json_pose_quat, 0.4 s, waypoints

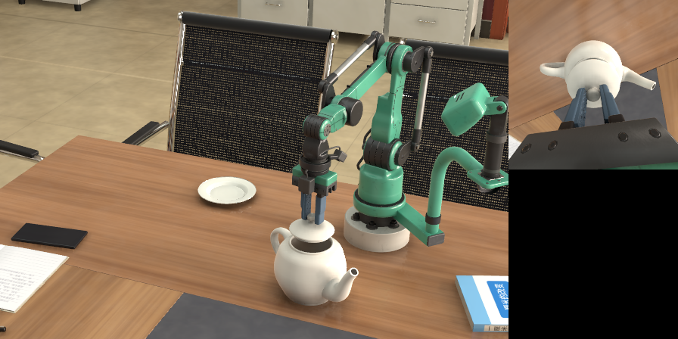R 236 140 175, 0 0 -100, -49 87 0, 19. Camera 896 1375 951, -36 -82 -44, -92 40 1
{"arm": {"position": [0.236, 0.140, 0.175], "rotation": [0.002, -0.255, 0.967, 0.000], "gripper": 0.019}}

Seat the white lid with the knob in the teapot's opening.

{"arm": {"position": [0.236, 0.141, 0.172], "rotation": [0.002, -0.259, 0.966, 0.000], "gripper": 0.015}}
